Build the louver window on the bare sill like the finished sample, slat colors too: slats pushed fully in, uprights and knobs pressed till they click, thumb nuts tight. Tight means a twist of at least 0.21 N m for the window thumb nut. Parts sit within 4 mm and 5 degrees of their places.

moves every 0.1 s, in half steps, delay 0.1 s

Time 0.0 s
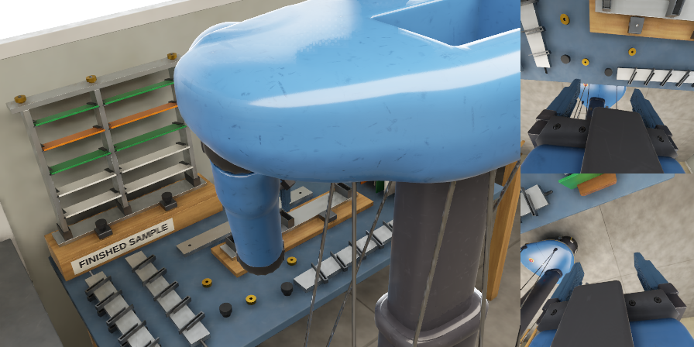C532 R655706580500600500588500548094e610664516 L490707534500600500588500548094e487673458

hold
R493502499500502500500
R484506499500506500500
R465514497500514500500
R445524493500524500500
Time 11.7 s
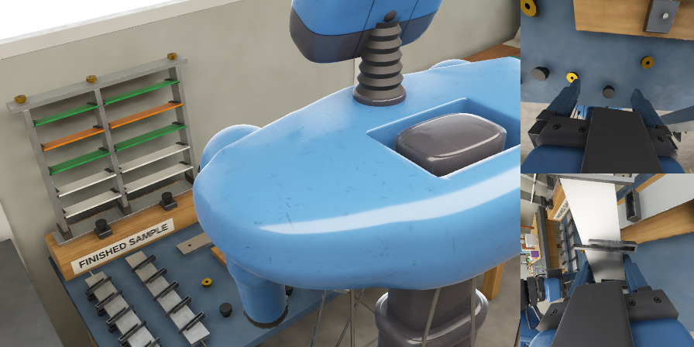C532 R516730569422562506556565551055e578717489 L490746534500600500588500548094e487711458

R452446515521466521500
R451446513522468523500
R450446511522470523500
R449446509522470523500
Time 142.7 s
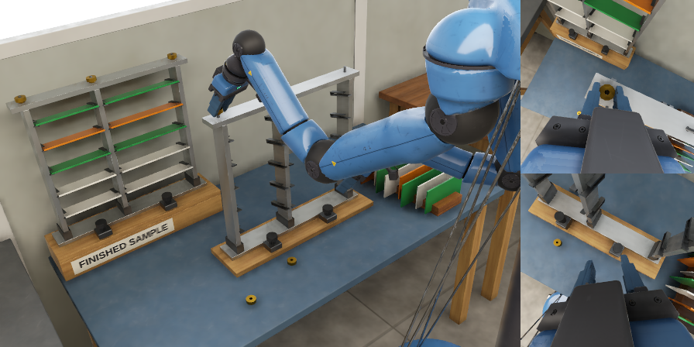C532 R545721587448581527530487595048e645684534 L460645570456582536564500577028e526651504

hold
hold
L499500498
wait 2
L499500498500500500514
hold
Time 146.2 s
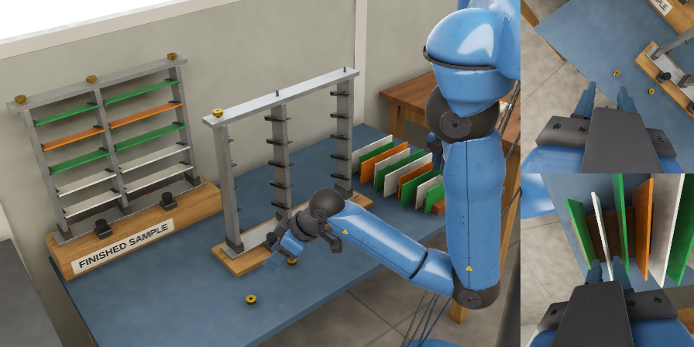C532 R632741628500600500442500582023e621688549 L492710490447580526536494593042e590687442

L521548456499492498500
L514530473
L506514486498498501500
L504506494
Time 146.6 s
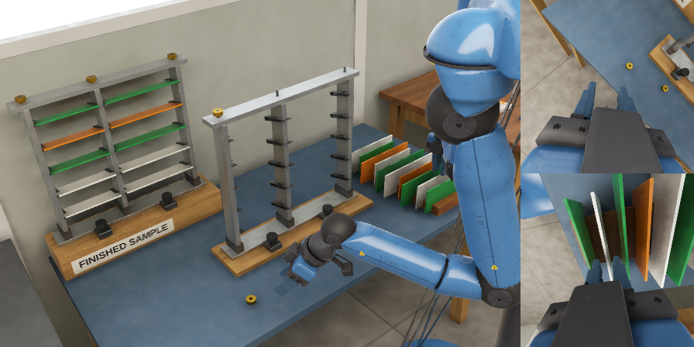C532 R632741628500600500442500582023e621688549 L496719482446581523531494595042e601684439

hold
hold
hold
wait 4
R498506501
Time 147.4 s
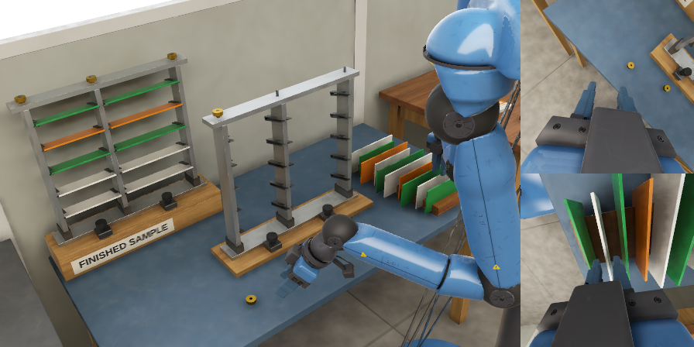C532 R632741628500600500442500582023e621688549 L496719481446581522531494595042e602684439

R500514500
R499522498
R499526498
R500524500
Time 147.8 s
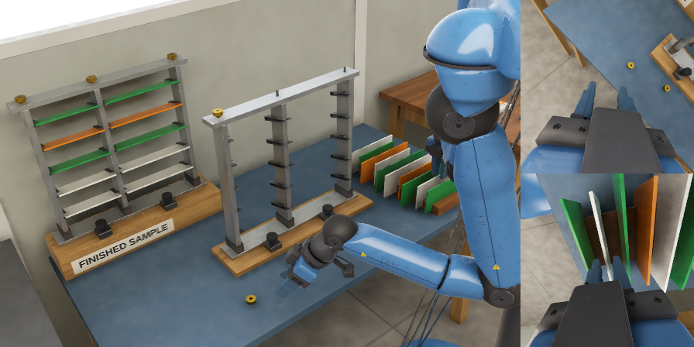C532 R632744628500600500442500582023e621688549 L496719481446581522531494595042e602684439

R500520500
R500512500
R500504500
hold
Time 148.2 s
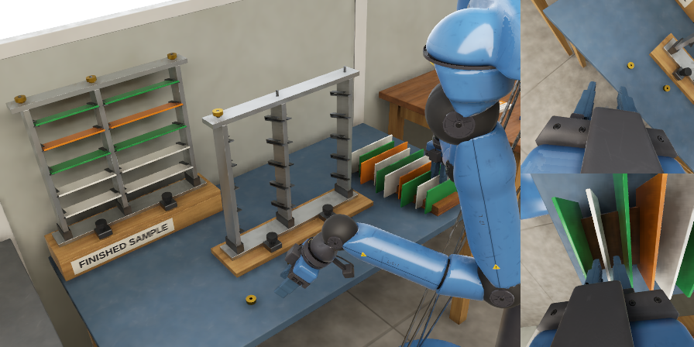C532 R632749628500600500442500582023e621688549 L496719481446581522531494595042e602684439

R500500500500498500477
hold
hold
hold
hold
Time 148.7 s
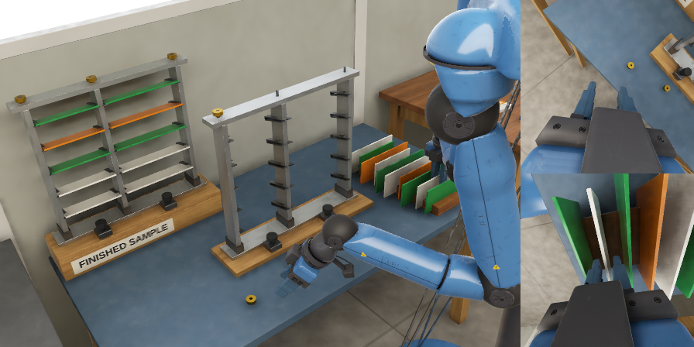C532 R632749628500600500442500581023e621688549 L496719481446581522531494595042e602684439

hold
hold
hold
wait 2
R500488500
